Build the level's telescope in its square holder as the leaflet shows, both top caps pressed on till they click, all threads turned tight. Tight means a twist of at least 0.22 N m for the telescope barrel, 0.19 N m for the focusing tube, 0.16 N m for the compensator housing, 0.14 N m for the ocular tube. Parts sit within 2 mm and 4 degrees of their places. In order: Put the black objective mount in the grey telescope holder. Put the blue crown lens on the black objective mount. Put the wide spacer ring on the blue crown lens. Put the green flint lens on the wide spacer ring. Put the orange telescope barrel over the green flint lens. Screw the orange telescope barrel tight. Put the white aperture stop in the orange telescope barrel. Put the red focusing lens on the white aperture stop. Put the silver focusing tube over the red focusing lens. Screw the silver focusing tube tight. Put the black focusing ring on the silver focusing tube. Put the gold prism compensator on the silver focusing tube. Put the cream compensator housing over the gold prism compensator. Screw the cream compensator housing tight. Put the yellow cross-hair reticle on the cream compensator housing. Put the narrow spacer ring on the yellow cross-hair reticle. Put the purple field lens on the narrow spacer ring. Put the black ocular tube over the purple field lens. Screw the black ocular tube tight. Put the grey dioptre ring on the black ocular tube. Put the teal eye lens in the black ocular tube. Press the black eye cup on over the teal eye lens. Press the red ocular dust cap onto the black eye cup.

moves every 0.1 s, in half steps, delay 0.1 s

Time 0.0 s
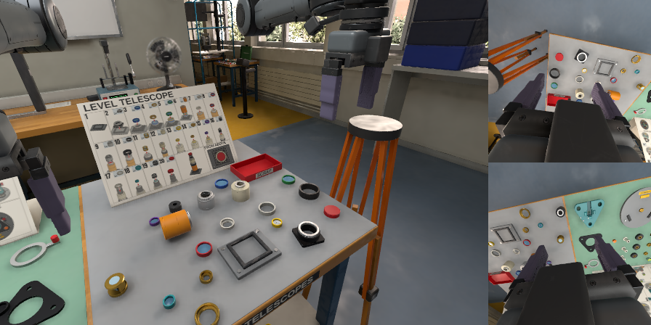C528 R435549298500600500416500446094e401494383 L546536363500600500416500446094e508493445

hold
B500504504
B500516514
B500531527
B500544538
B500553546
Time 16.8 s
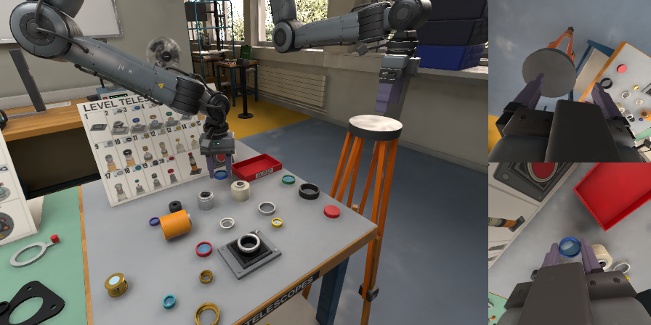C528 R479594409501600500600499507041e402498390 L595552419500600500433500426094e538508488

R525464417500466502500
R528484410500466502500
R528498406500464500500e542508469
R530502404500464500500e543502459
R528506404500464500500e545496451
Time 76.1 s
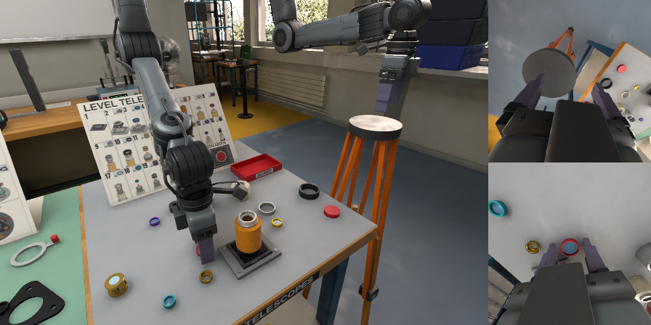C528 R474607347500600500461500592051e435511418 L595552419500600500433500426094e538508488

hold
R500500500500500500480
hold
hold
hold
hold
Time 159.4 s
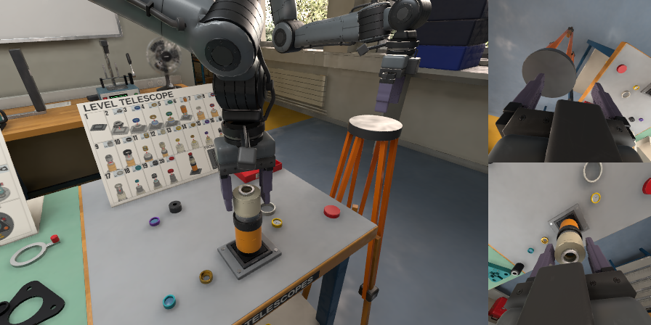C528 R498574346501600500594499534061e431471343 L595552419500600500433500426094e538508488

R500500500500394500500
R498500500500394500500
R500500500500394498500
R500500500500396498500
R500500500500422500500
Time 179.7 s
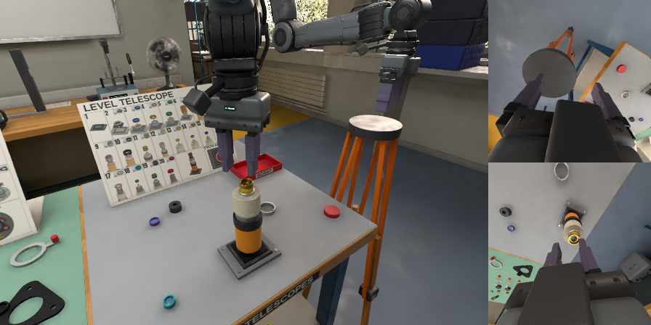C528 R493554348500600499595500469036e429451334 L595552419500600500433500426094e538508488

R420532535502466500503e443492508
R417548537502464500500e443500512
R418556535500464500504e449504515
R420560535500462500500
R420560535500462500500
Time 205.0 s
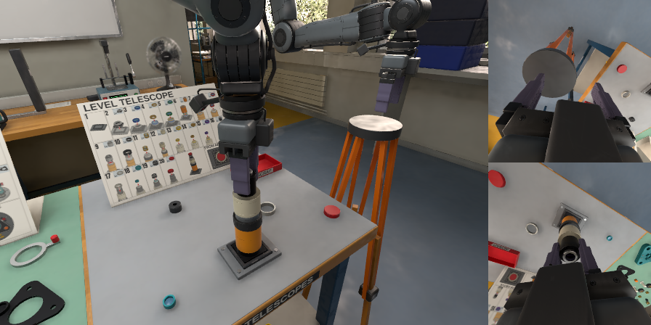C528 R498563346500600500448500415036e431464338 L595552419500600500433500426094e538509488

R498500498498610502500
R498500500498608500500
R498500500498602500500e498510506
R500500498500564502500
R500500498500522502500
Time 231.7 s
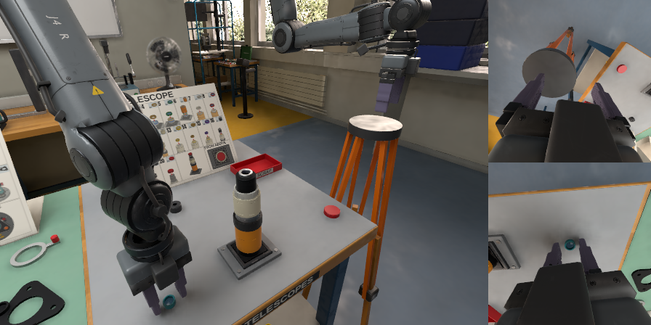C528 R462605318500600500423500436037e430472343 L595552419500600500433500426094e538509488

hold
R500502500
R500500498500500500481
R500500500
hold
hold
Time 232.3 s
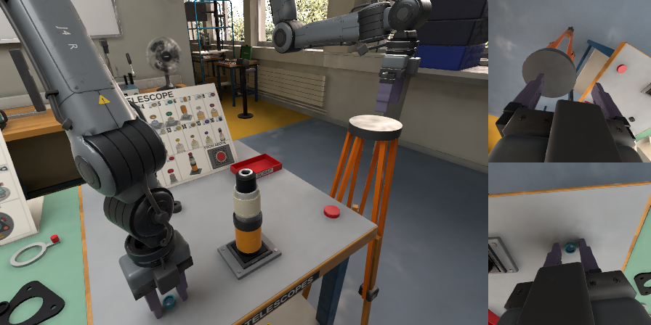C528 R462607318500600500423500436037e432474344 L595552419500600500433500426094e538509488

hold
hold
hold
hold
R500482500
R500462500
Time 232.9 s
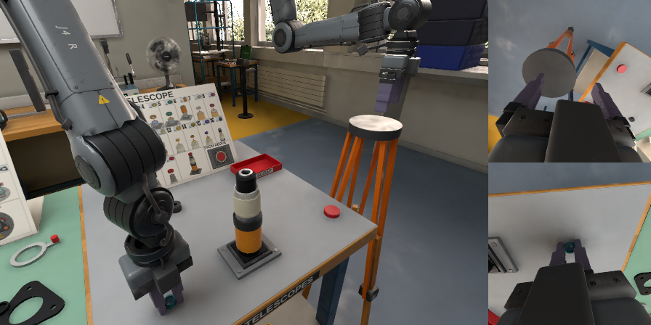C528 R462605319500600500423500436021e430473344 L595552419500600500433500426094e538509488

R500434498
R504412502e453434475
R511400509e453430477
R521398515e459438483
R532400526
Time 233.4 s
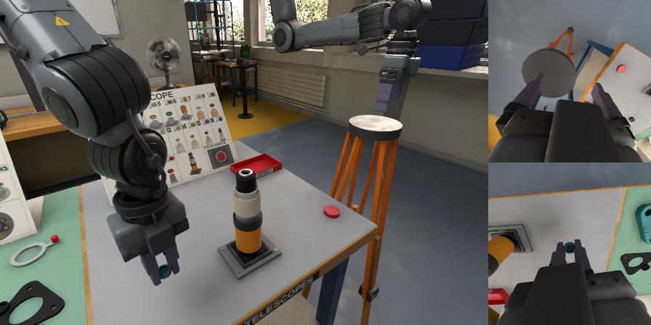C528 R465582320500600500423500436021e418456338 L595552419500600500433500426094e538509488

R542404533500498500500
R553414541
R563424548
R571432553502500502500
R575436555e543494487
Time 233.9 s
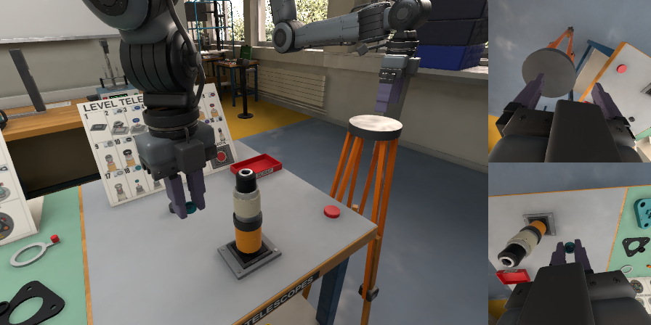C528 R478561330500600499423500436021e416450336 L595552419500600500433500426094e538509488

R573444555e549496487
R569452552e555502489
R559470546e553504491
R548488535
R527508520
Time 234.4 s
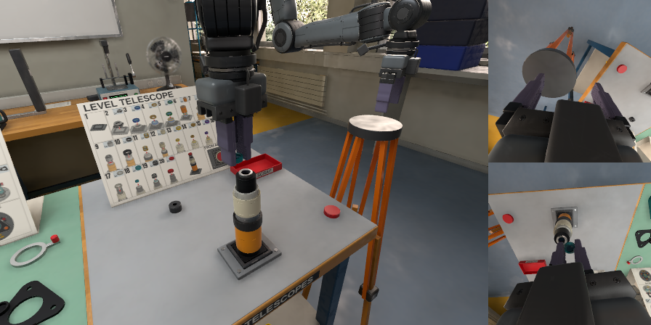C528 R497548345499600500423499436021e431450333 L595552419500600500433500426094e538508488

R509518509
hold
R500504500
hold
hold
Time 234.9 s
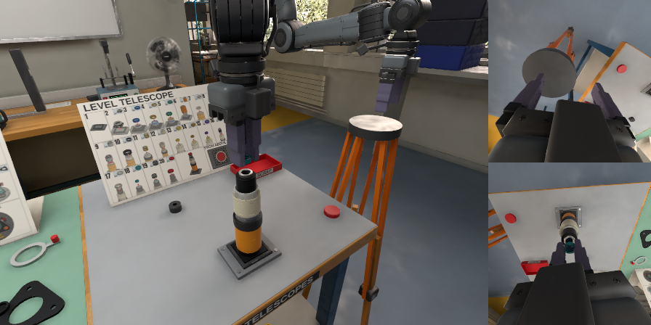C528 R498551346500600500423500436021e433451334 L595552419500600500433500426094e538508488

R500510500
R500520500
R500522500
R500516500
R500512500
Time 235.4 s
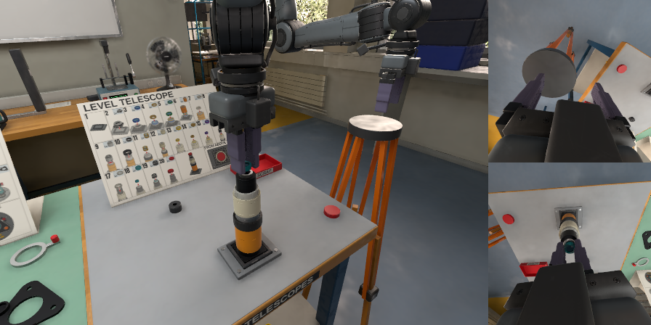C528 R498555346499600500423500436021e433453334 L595552419500600500433500426094e538508488

R500510500
hold
hold
R500500500500498500511
hold
R500500500500500500500
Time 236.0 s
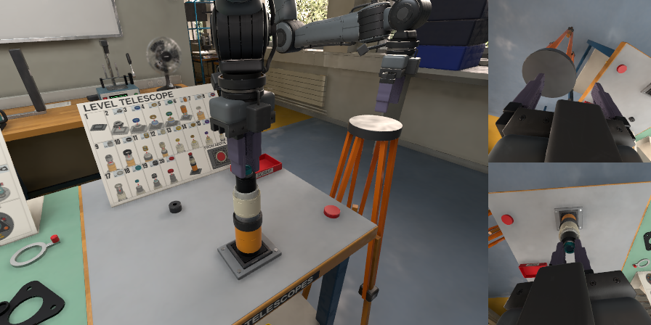C528 R498556346500600500424500435021e434454334 L595552419500600500433500426094e538508488

hold
hold
hold
R500498500
R500484500
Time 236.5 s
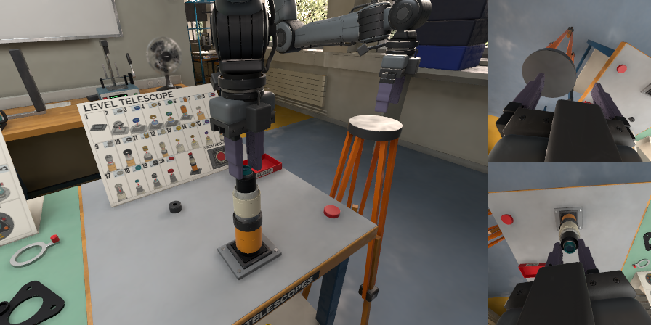C528 R498556346500600500424500435032e434454334 L595552419500600500433500426094e538508488

R498470502
R485464511
R470468524500500500506
R449498539
R437530550500500500509
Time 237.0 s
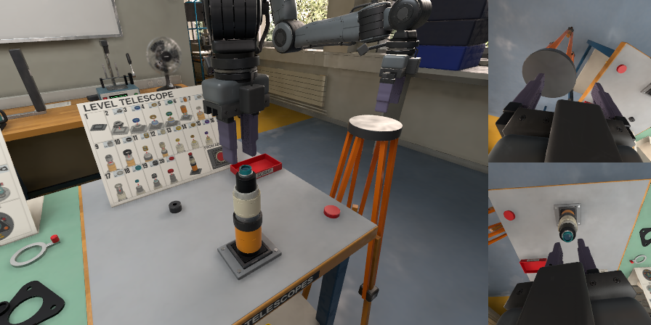C528 R494549349500600500424500435032e427451334 L595552419500600500433500426094e538508488

R430550556
R432560554500500500504
R433564552e465516516
R433564552500500500503e465512514
R433564552e467518518
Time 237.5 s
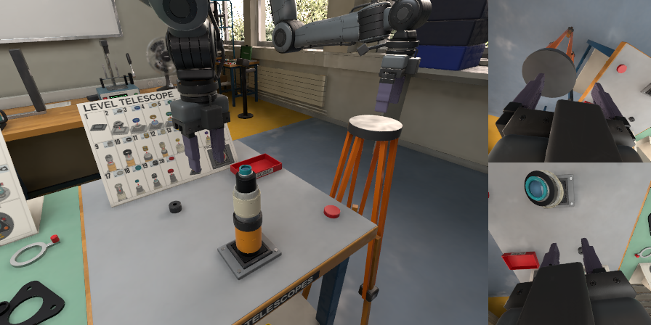C528 R475564364499600500424499435048e416455338 L595552419500600500433500426094e538508488

R432564554e467520518
R435566552e471520518
R437566550e477522519
R439568548502500498500e483526519
R443572544e491532519
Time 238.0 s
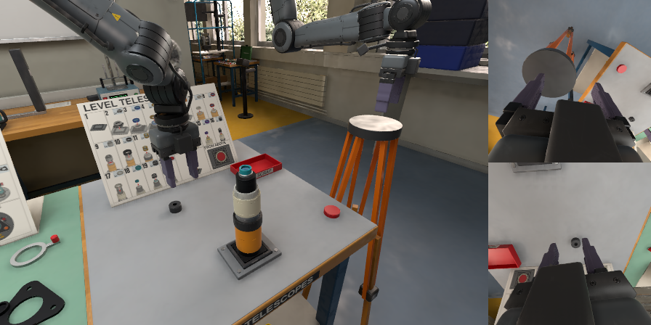C528 R458580376499600500424499435048e411460342 L595552419500600500433500426094e538508488

R458566533
R473558522
R487542509
R496526504
R500512500
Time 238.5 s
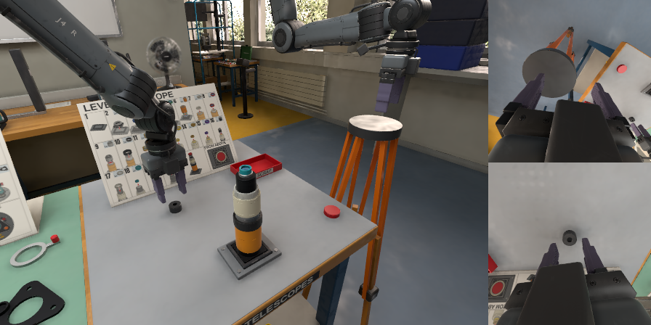C528 R448597384500600500424500435048e411470347 L595552419500600500433500426094e538508488

hold
hold
R502510500
R502522500
R500530500
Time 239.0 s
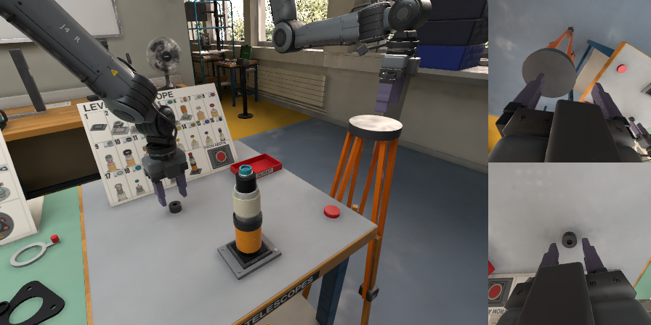C528 R448600384500600501424500435048e412472348 L595552419500600500433500426094e538508488

R498530500498500500500
R500524502
R500516502
R500508500
hold
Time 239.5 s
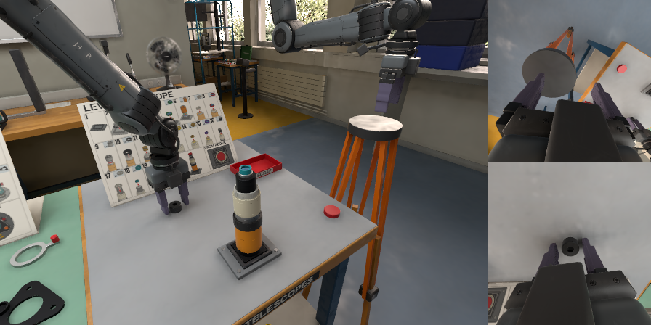C528 R448606385500600500424500435048e414476350 L595552419500600500433500426094e538508488

hold
R500500500500500500474
hold
hold
hold
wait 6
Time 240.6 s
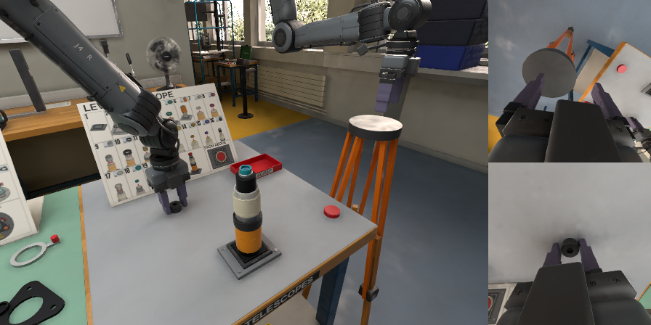C528 R448606385500600500424500435032e414476350 L595552419500600500433500426094e538508488

hold
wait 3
R506484494
R515466489e499478484
R530448474e499466478
R544434465e500460476
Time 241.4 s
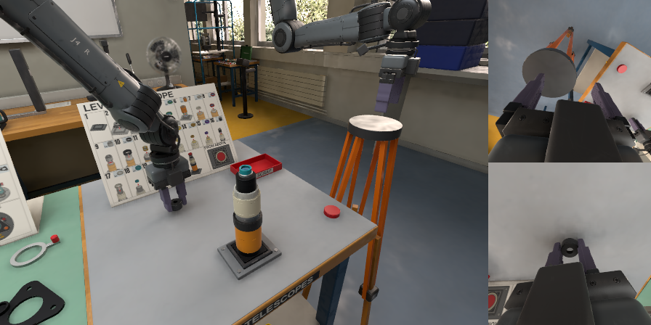C528 R451601383500600500424500435032e414471347 L595552419500600500433500426094e538508488

R553424457
R559420454
R561420454500498502500
R561422452
R561422452
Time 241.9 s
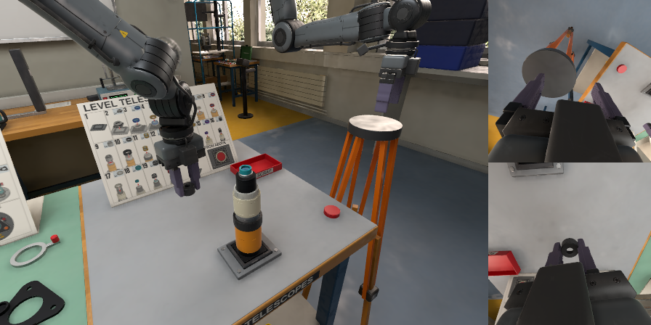C528 R466580371500600499424500435032e415461341 L595552419500600500433500426094e538508488

R561420452e523468477
R561420452e527468478
R561422452500498500500e529470480
R561422454
R561424452
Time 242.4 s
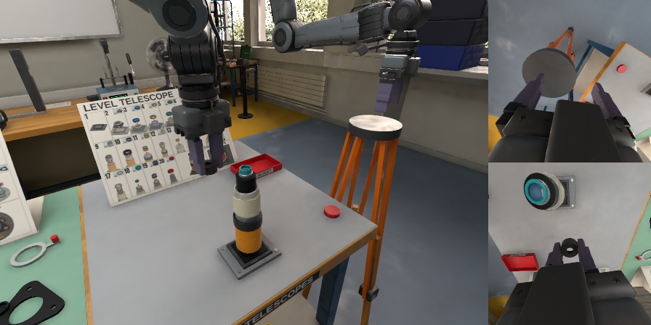C528 R481560359500600500425500434032e420454337 L595552419500600500433500426094e538508488

R559434454
R555448459
R542474467
R532498476
R517514487500498500500
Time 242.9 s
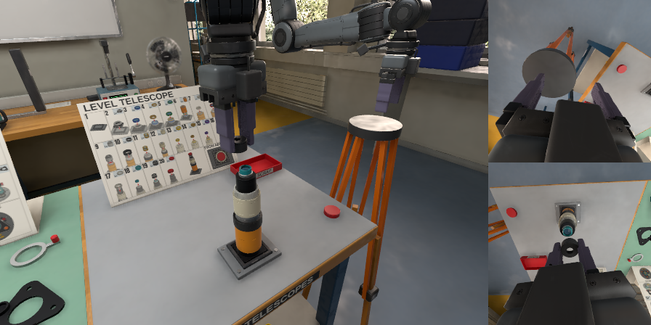C528 R496545348500600500425500434032e429449333 L595552419500600500433500426094e538508488

R506520494
R500514500
R500506502
hold
hold
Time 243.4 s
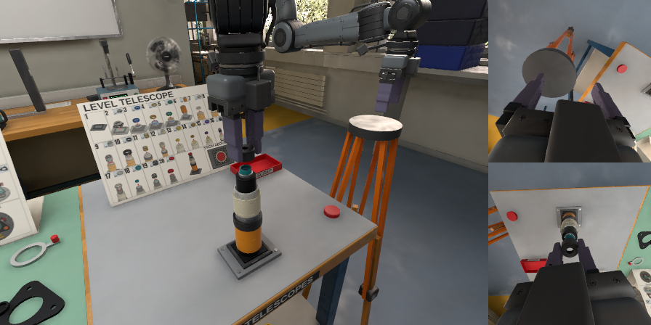C528 R498548346500600500425500434032e432451334 L595552419500600500433500426094e538508488

R500510500
R498520498
R498524500
R500522500
R502520500
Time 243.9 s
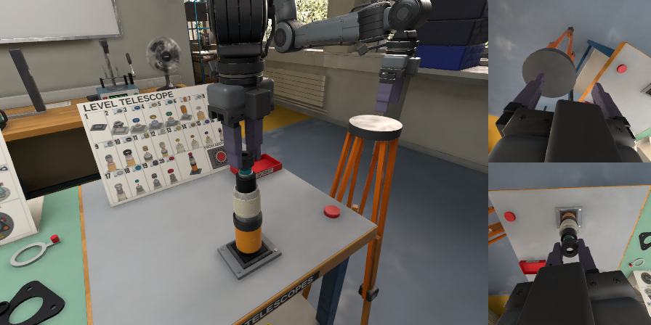C528 R498552346500600500425500433032e432453334 L595552419500600500433500426094e538508488

R500518500
R500514500
R500512500
hold
R500502500
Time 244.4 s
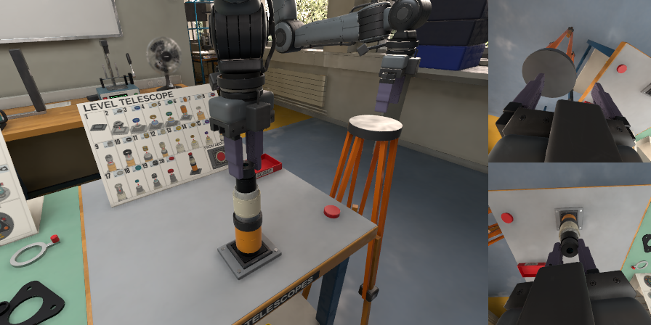C528 R498556346500600500425500434032e433455335 L595552419500600500433500426094e538508488

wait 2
R500506500
R500510500
R500512500
R500514500
hold
R498514502
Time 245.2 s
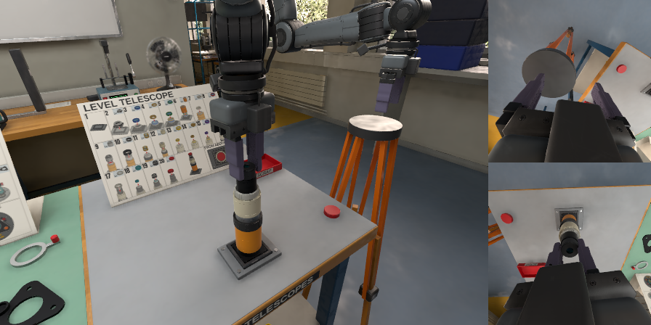C528 R498556345500600500425500433032e433455335 L595552419500600500433500426094e538508488

hold
hold
R498508502e504496498
R498502502500500500511
hold
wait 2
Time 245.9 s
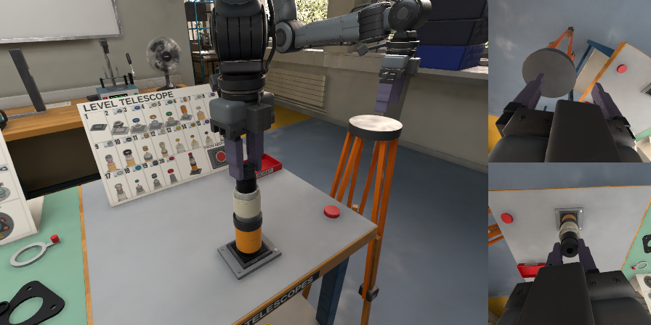C528 R498557346500600500425500433043e433454334 L595552419500600500433500426094e538508488

R500496502
R500484500
R502468500
R516456507
R531452518500500500504
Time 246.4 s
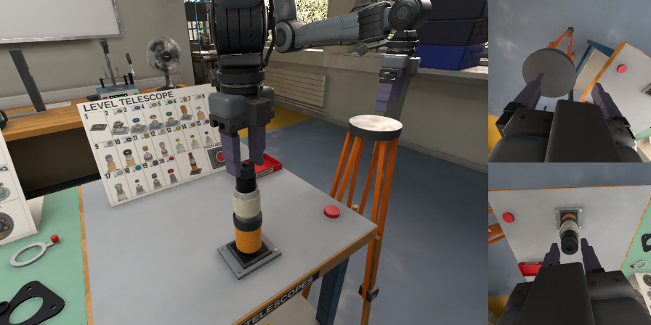C528 R498552346500600500425500433043e433452334 L595552419500600500433500426094e538508488

R554474530
R576500541500500500506
R585522548
R585534548
R583542547500500502503e594528528
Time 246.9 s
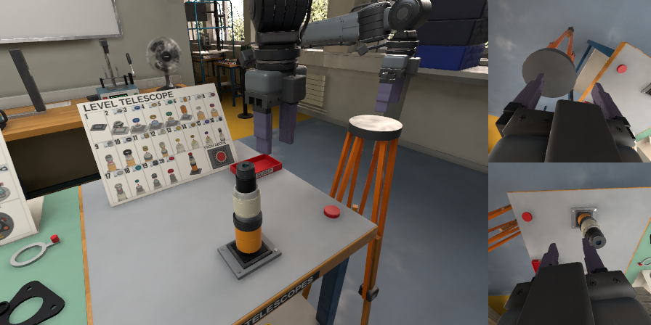C528 R517550356500600500425500434049e453457336 L595552419500600500433500426094e538508488

R581544547500500500505e594526534
R583544545
R579550545
R573558543
R566568536
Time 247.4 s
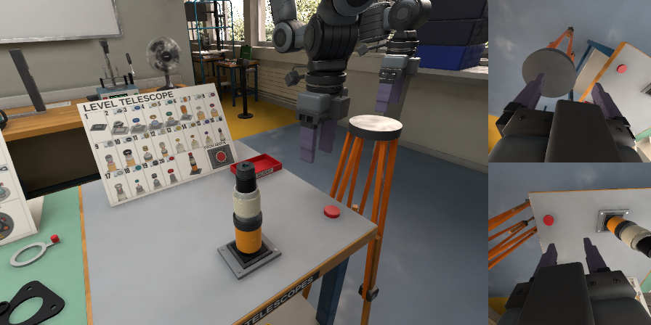C528 R539563369500600500425500434054e477466349 L595552419500600500433500426094e538508488

R556580530
R545588525
R529594518
R517594509
R508584503
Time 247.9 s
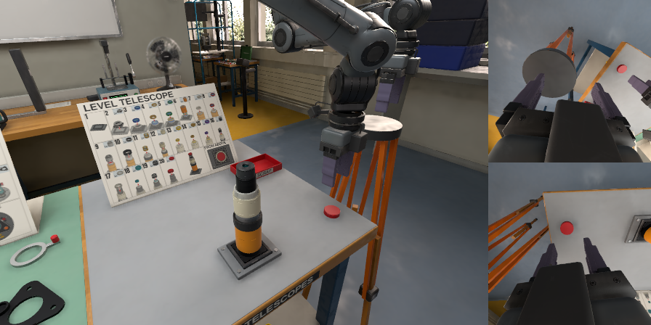C528 R551586376500600500425500434054e491477369 L595552419500600500433500426094e538508488

R502568500
R500548498
R500528498
R500512498
hold
